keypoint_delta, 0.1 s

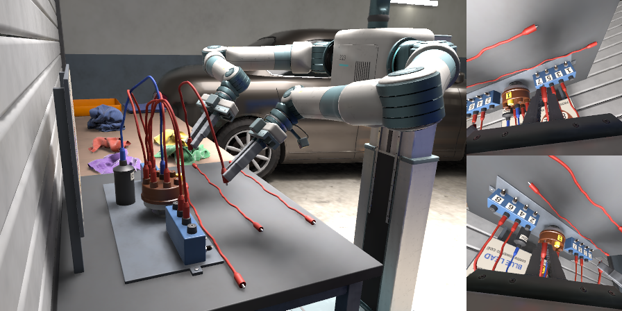R -120 287 1110, -52 69 -50, 77 12 -63, 14. L -7 313 896, -69 68 -26, 22 -15 -96, 14. Base. Camera 471, 1 28 96, 100 -2 0

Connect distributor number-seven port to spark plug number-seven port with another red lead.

R482515480493476480469470495 L466514511482479502483470474 B500500500
